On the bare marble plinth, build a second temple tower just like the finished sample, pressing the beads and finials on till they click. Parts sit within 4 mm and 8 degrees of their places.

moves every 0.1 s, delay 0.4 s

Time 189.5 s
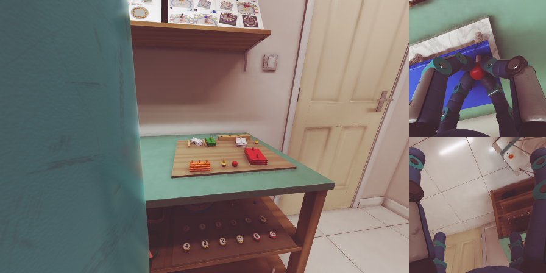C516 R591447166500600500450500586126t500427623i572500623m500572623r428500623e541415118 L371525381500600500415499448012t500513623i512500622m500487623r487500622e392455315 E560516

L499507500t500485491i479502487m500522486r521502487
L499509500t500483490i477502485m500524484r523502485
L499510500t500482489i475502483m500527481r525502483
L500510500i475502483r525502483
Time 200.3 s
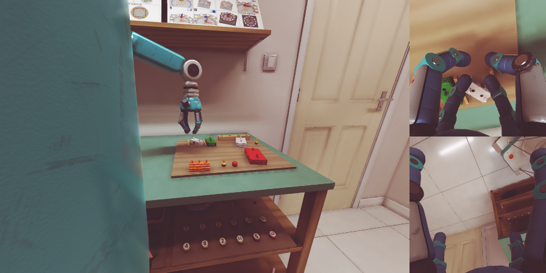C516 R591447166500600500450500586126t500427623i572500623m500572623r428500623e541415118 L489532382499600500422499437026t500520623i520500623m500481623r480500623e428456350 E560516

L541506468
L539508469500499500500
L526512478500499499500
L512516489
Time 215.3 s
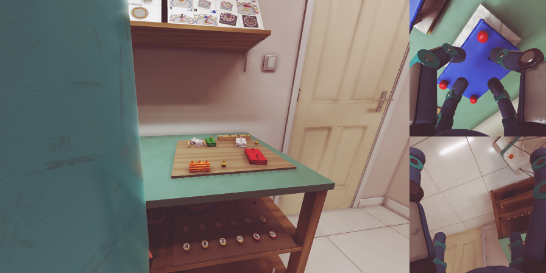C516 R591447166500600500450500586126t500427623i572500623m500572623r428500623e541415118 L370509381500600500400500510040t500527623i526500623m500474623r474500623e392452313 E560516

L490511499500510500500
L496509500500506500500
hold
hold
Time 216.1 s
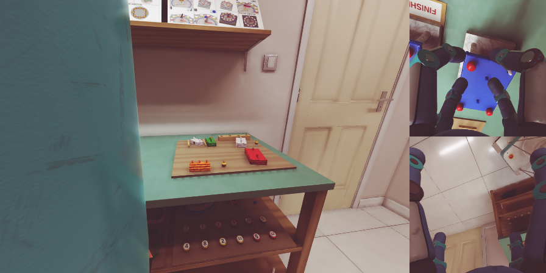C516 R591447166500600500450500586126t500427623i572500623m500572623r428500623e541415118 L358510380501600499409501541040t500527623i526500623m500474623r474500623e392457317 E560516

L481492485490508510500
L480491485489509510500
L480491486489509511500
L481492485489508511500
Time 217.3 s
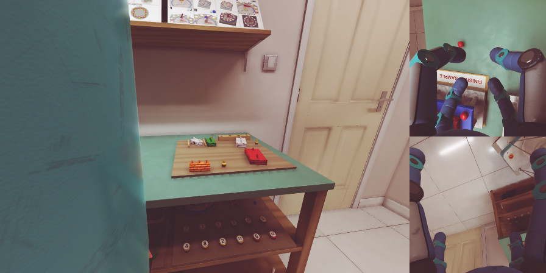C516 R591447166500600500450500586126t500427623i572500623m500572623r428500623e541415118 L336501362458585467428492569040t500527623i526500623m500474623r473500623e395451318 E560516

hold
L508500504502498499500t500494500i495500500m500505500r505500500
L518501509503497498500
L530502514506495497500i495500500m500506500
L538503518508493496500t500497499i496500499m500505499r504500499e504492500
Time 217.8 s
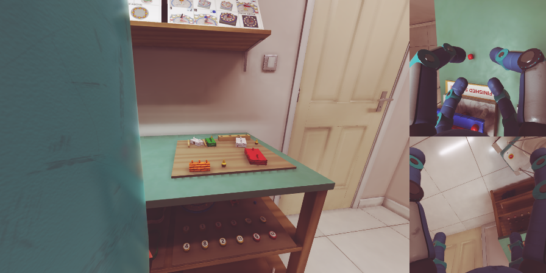C516 R591447166500600500450500586126t500427623i572500623m500572623r428500623e541415118 L334500361454582465430492571040t500527623i526500623m500474623r473500623e395450318 E560516

L543503520509491495500t500491496i488500495m500512495r512500495
L545504522509491494500t500499500i499500500m500501500r502500500
L546504522509491494500m500498501r499500501
L546504522509491494500t500504502
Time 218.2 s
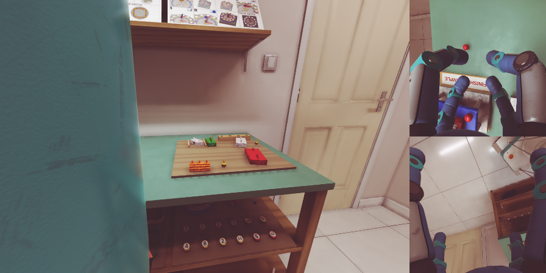C516 R591447166500600500450500586126t500427623i572500623m500572623r428500623e541415118 L343501366459585468426490567029t500521623i522500623m500479623r478500623e396448318 E560516

L546504522509492493500
L545504522509492493500
L545504521509492493500
L545504521509492492500
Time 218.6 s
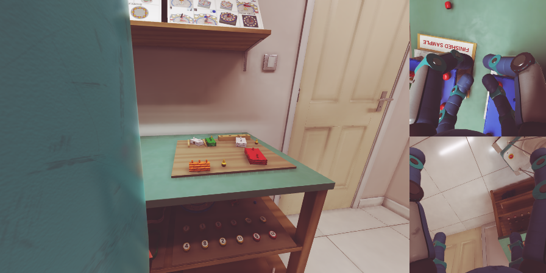C516 R591447166500600500450500586126t500427623i572500623m500572623r428500623e541415118 L363503375470592475417488555024t500519623i519500622m500482623r481500622e397447319 E560516

L545504522508492492500
L545504522508492492500
L544504521508493492500
L540504519507493492500
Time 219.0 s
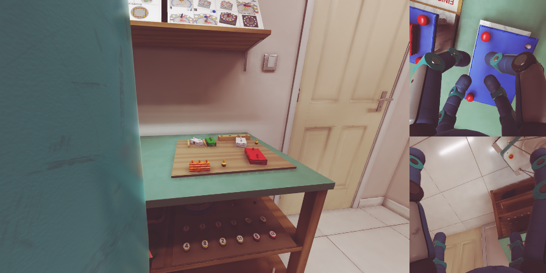C516 R591447166500600500450500586126t500427623i572500623m500572623r428500623e541415118 L380505384481597484411490544026t500520623i520500623m500480623r480500623e398447321 E560516

L531503515505495494500
L521501510504497496500
L510500505
hold
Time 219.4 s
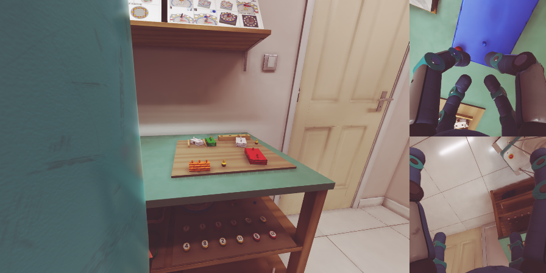C516 R591447166500600500450500586126t500427623i572500623m500572623r428500623e541415118 L402508394495600496405497532026t500520623i520500623m500480623r480500623e400449326 E560516

hold
hold
B498500500
B491500501
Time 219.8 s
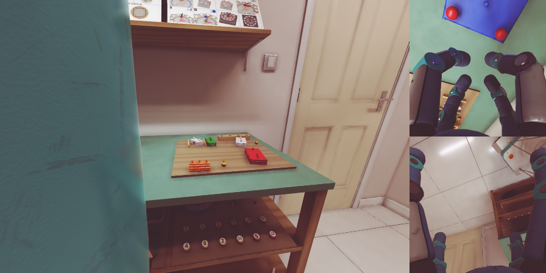C516 R591447166500600500450500586126t500427623i572500623m500572623r428500623e541415118 L410509398500600500404500528026t500520623i520500623m500480623r480500623e401450327 E560516

B481500502
B471500506
B462499511
B454498513
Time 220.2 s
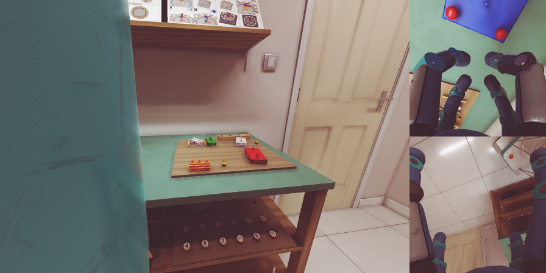C517 R591447166500600500450500586126t500427623i572500623m500572623r428500623e541415117 L410509398500600500404500528026t500520623i520500623m500480623r480500623e401450326 E559516

B446498515
B440498514
B435498515
B432497515
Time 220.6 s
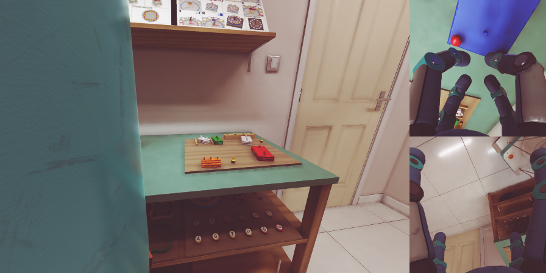C516 R591447166500600500450500586126t500427623i572500623m500572623r428500623e543415119 L410509398500600500404500528026t500520623i520500623m500480623r480500623e403450328 E559516

B431497514
B431498512
B433498511
B437498511
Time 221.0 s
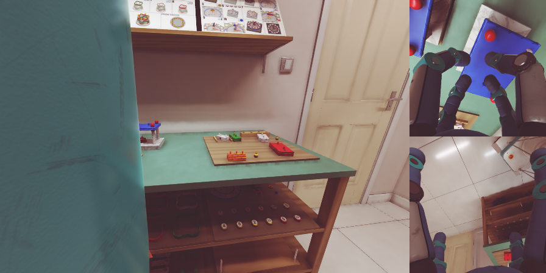C516 R591447166500600500450500586126t500427623i572500623m500572623r428500623e541415118 L410509398500600500404500528026t500520623i520500623m500480623r480500623e401450327 E559516

B442498509
B448498507
B455498505
B464498503
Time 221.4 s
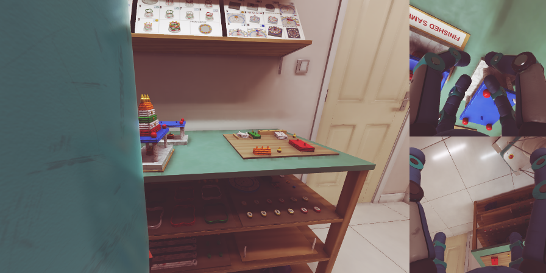C516 R591447166500600500450500586126t500427623i572500623m500572623r428500623e544415119 L410509398500600500404500528026t500520623i520500623m500480623r480500623e405450329 E560516

B474498500
B485498498
hold
hold
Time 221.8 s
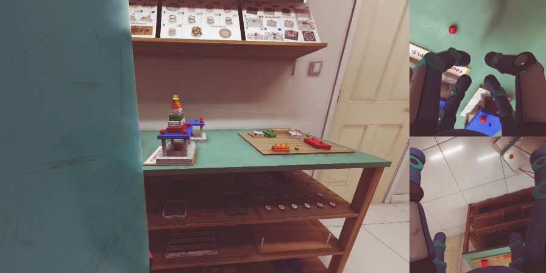C516 R591447166501600501450500586126t500427623i572500623m500572623r428500623e542415118 L410509398500600500404500528026t500520623i520500623m500480623r480500623e402450327 E560516

hold
hold
hold
hold
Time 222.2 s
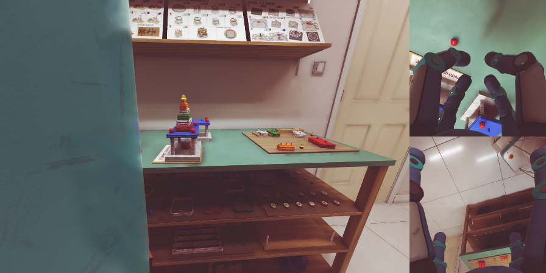C516 R591447166500600500450500586126t500427623i572500623m500572623r428500623e541415118 L410509398500600500404500528026t500520623i520500623m500480623r480500623e401450327 E560516

hold
hold
hold
Lr506500500 B500500500
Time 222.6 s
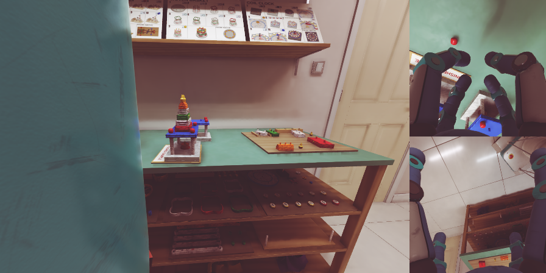C516 R591447166500600500450500586126t500427623i572500623m500572623r428500623e541415118 L410509398500600500404500528026t500520623i520500623m500480623r480500623e401450327 E560516

Lr513500494
Lr513500494
Lr513500493
Lr512500492
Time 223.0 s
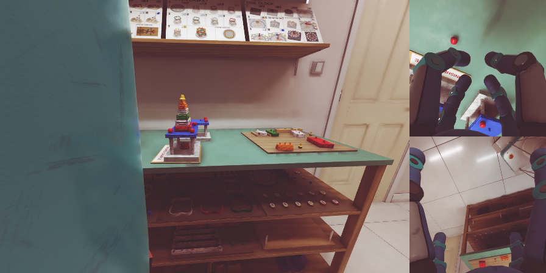C516 R591447166500600500450500586126t500427623i572500623m500572623r428500623e541415118 L410509398500600500404500528026t500520623i520500623m500480623r481500623e401450327 E560516

Lr511500492
Lr511500491
Lr510500491
Lr509500490
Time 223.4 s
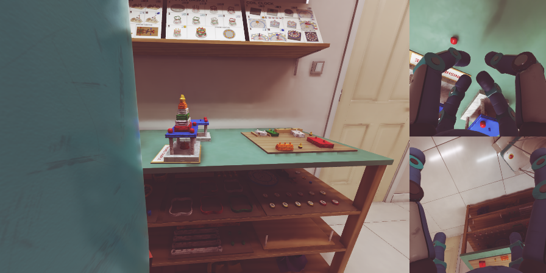C516 R591447166500600500450500586126t500427623i572500623m500572623r428500623e541415118 L410509398500600500404500528026t500520623i520500623m500480623r494500617e401450327 E560516

Lr509500490
Lr508500490
Lr507500489
L500500500r503500495
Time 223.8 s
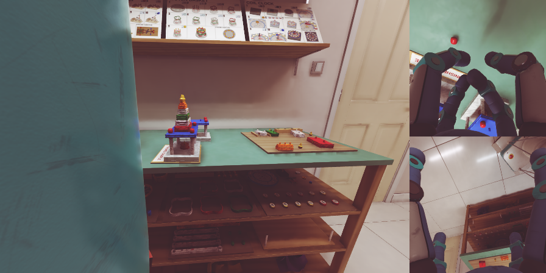C516 R591447166500600500450500586126t500427623i572500623m500572623r428500623e541415118 L410509398500600500404500528026t500520623i520500623m500480623r508500605e401450327 E560516

L501504498501503498500r503500495
L503510496502507496500r502500496
L504515494502511494500
L505518494503514493500r501500497
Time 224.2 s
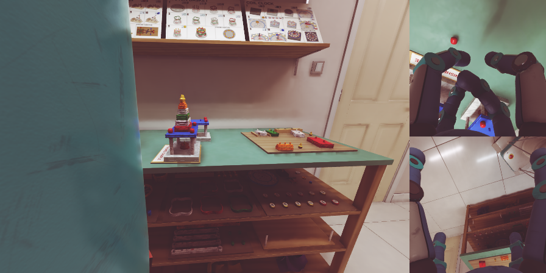C516 R591447166500600500450500586126t500427623i572500623m500572623r428500623e541415118 L410509398500600500404500528026t500520623i520500623m500480623r516500594e401450327 E560516

L506520494504515493500r501500497
L506520493505515493500r500500498
L506520493505515492500r500500498
L505520493506515492500r500500498
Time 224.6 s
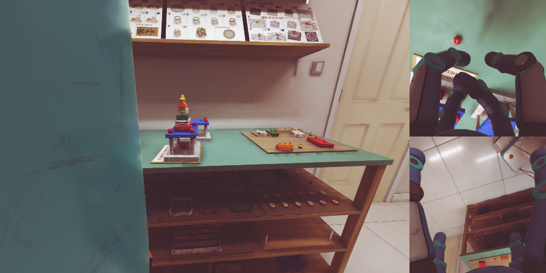C516 R591447166500600500450500586126t500427623i572500623m500572623r428500623e541415118 L412514397507600502408505539026t500520623i520500623m500480623r518500590e399451325 E560516

L505520493506515493500r500500498
L506520493506515493500r500500498
L506520493507515493500r500500498e495507494
L506520493508514493500r500500498e496504495
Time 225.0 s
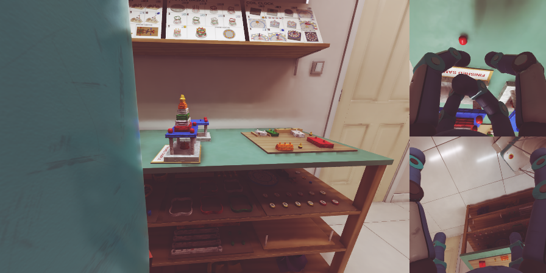C516 R591447166500600500450500586126t500427623i572500623m500572623r428500623e541415118 L415525394520598507422511562026t500520623i520500623m500480623r518500587e394456320 E560516

L505520493508514494500r500500498e496506495
L505520494508514494500r500500498e495511495
L505520494509514494500r500500498
L506519494509513494500e494516493
